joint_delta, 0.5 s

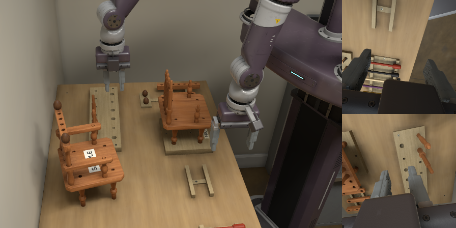R joints 10 48 17 74 0 42 -76, 532 -269 231, -2 1 -100, 91 -41 -2, 31. L joints -19 27 33 108 0 11 -96, 362 83 204, 1 0 -100, -91 42 -1, 90. Torso joints 872. Base. Camera 970 667 925, -45 -65 -61, -84 53 6

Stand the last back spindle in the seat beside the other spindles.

R502691415284499601499500 L500499500501501500499500 B500500500
